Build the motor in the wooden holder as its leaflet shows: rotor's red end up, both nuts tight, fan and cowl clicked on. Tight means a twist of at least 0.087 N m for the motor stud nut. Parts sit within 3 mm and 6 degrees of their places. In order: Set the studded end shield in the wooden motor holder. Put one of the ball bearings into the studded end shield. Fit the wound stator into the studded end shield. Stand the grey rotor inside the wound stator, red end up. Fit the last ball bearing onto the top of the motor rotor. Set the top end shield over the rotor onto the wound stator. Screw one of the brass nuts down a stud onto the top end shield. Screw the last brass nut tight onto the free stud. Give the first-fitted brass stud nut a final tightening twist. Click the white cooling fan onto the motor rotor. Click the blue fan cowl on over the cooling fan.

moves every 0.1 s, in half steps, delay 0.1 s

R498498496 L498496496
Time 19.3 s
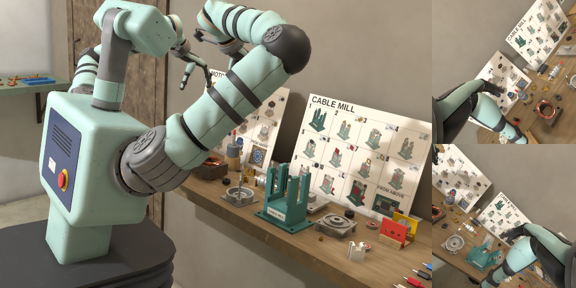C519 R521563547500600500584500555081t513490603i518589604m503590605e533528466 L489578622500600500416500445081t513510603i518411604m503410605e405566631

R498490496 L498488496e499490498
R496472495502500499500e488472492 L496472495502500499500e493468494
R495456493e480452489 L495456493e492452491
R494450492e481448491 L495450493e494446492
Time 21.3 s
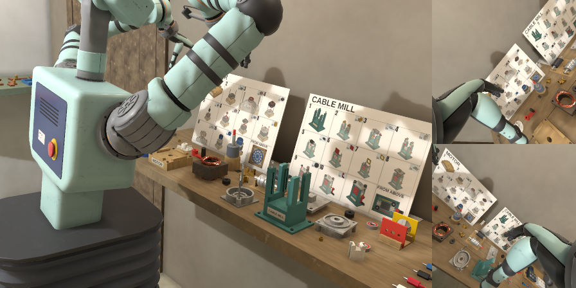C519 R510551570500600500582500558081t513490603i518589604m503590605e521513485 L475566644500600500418500442081t513510603i518411604m503410605e390550645

B510563515
B510565516
B510565516
B510564515
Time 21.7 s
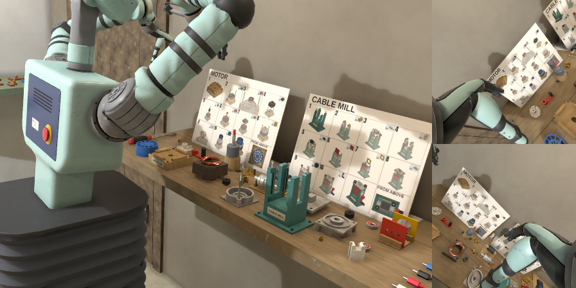C519 R495551600500600500579500561081t513490603i518589604m503590605e510513513 L457567672500600500421500439081t513510603i518411604m503410605e372550668

B510561514
B509557514
B508550512
B507542510
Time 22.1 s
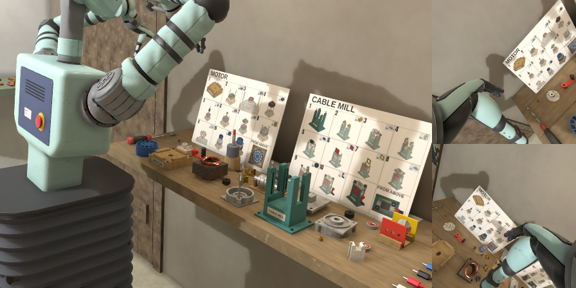C519 R479551627500600500576500565081t513490603i518589604m503590605e498513541 L438567698500600499424500435081t513510603i518411604m503410605e354550690

B505534508
B503524506
B502514503
hold
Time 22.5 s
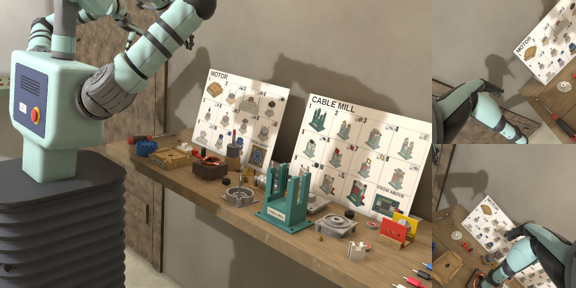C519 R470551640500600500575500566081t513490603i518589604m503590605e491513557 L428567710500600499425500434081t513510603i518411604m503410605e343550702

hold
hold
hold
L494498502
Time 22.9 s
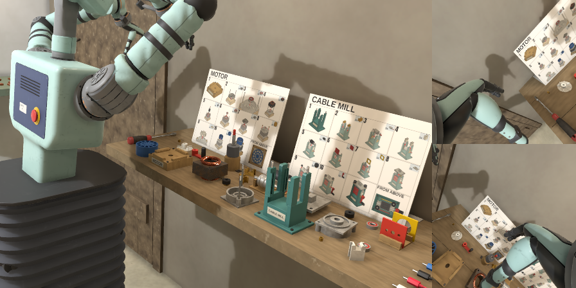C519 R471551639500600500575500566081t513490603i518589604m503590605e490513558 L428566709500600500425500434081t513510603i518411604m503410605e342550703

hold
hold
hold
hold
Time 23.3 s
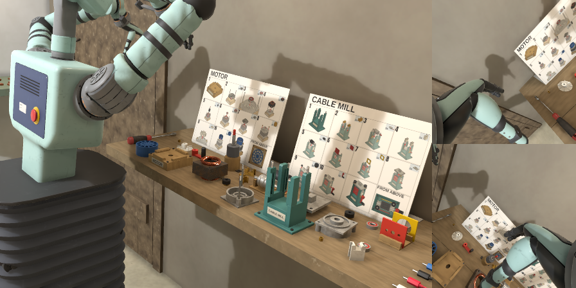C519 R470551640500600500575500566081t513490603i518589604m503590605e490513559 L427567710500600500425500434081t513510603i518411604m503410605e341550703

hold
L502496499502502499500
L503496503506506500500
L507494506513510499500e500498500
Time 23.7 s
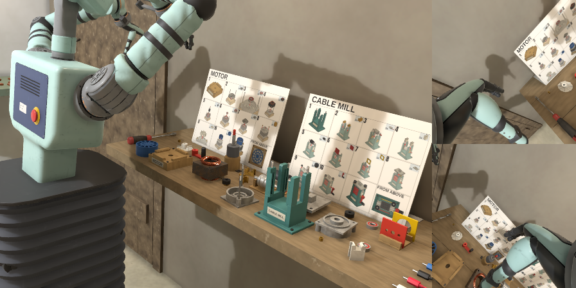C519 R471551640500600500575500566081t513490603i518589604m503590605e490513559 L428566710500600501424501435081t513510603i518411604m503410605e341550703

L513492510518516497500e499496498
L519490514524520496500e499496498
L521488519532524498500e499496498
L525484522538530497500e497494497
